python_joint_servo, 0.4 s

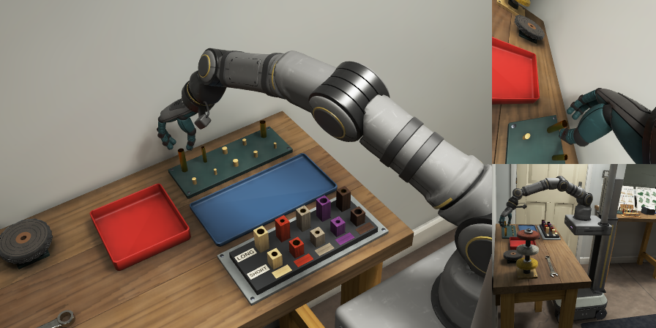R joints -23 58 -18 55 45 40 -49, 655 212 903, 0 0 -100, 78 63 0, 27, tips 12 20 104, 20 59 106, 5 59 105. Torso joints 540. Base. Camera -251 511 1673, 67 -33 -67, -50 -86 -8
arm.servo_j([-0.410, 1.013, -0.315, 0.961, 0.790, 0.695, -0.854])
arm.gripper.move(0.027)
arm.move_thumb(0.012, 0.020, 0.104)
arm.move_index(0.020, 0.059, 0.106)
arm.move_middle(0.005, 0.059, 0.105)
torso.move(0.540)
base.move(0.000, 0.000, 0.000)

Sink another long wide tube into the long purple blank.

arm.servo_j([-0.400, 1.040, -0.297, 0.962, 0.800, 0.668, -0.875])
arm.gripper.move(0.010)
arm.move_thumb(0.012, 0.027, 0.104)
arm.move_index(0.020, 0.048, 0.106)
arm.move_middle(0.005, 0.050, 0.105)
